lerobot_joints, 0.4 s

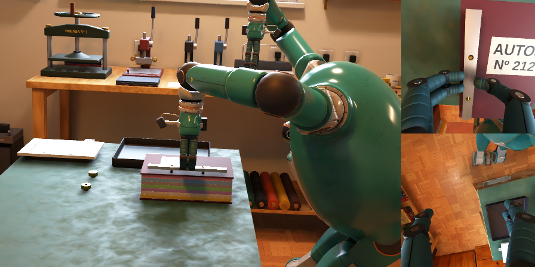R joints 137 89 -54 125 137 -112 -10, 308 -226 280, 0 0 -100, 0 100 0, 126, tips 0 -75 146, 12 74 147, -12 74 147. L joints 93 108 -56 129 106 -86 150, 386 344 85, 1 0 -100, 22 -97 0, 14, tips 0 18 130, 12 -13 130, -12 -13 130. Torso joints 366. Base. Camera 69 1699 538, 20 -95 -25, -97 -22 5
{"right_j1.pos": 136.6, "right_j2.pos": 88.8, "right_j3.pos": -54.3, "right_j4.pos": 124.9, "right_j5.pos": 136.5, "right_j6.pos": -111.8, "right_j7.pos": -9.9, "right_grip.pos": 100, "right_thumb_x.pos": 0.0, "right_thumb_y.pos": -74.9, "right_thumb_z.pos": 145.6, "right_index_x.pos": 11.5, "right_index_y.pos": 73.6, "right_index_z.pos": 146.7, "right_middle_x.pos": -11.5, "right_middle_y.pos": 73.6, "right_middle_z.pos": 146.7, "left_j1.pos": 92.9, "left_j2.pos": 108.2, "left_j3.pos": -56.0, "left_j4.pos": 128.8, "left_j5.pos": 106.5, "left_j6.pos": -86.1, "left_j7.pos": 149.6, "left_grip.pos": 11, "left_thumb_x.pos": 0.0, "left_thumb_y.pos": 17.7, "left_thumb_z.pos": 129.5, "left_index_x.pos": 11.5, "left_index_y.pos": -13.5, "left_index_z.pos": 130.1, "left_middle_x.pos": -11.5, "left_middle_y.pos": -13.4, "left_middle_z.pos": 130.2, "t1.pos": 366.1, "forward.pos": 0.0, "left.pos": 0.0, "turn_left.pos": 0.0}

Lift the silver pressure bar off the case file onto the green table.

{"right_j1.pos": 136.6, "right_j2.pos": 88.7, "right_j3.pos": -54.4, "right_j4.pos": 124.9, "right_j5.pos": 136.5, "right_j6.pos": -111.8, "right_j7.pos": -9.9, "right_grip.pos": 100, "right_thumb_x.pos": 0.0, "right_thumb_y.pos": -74.9, "right_thumb_z.pos": 145.6, "right_index_x.pos": 11.5, "right_index_y.pos": 73.6, "right_index_z.pos": 146.8, "right_middle_x.pos": -11.5, "right_middle_y.pos": 73.6, "right_middle_z.pos": 146.7, "left_j1.pos": 95.0, "left_j2.pos": 109.5, "left_j3.pos": -53.4, "left_j4.pos": 124.6, "left_j5.pos": 110.0, "left_j6.pos": -90.9, "left_j7.pos": 145.7, "left_grip.pos": 0, "left_thumb_x.pos": 0.0, "left_thumb_y.pos": 10.6, "left_thumb_z.pos": 125.8, "left_index_x.pos": 11.5, "left_index_y.pos": -8.4, "left_index_z.pos": 128.3, "left_middle_x.pos": -11.5, "left_middle_y.pos": -7.4, "left_middle_z.pos": 127.7, "t1.pos": 366.1, "forward.pos": 0.0, "left.pos": 0.0, "turn_left.pos": 0.0}
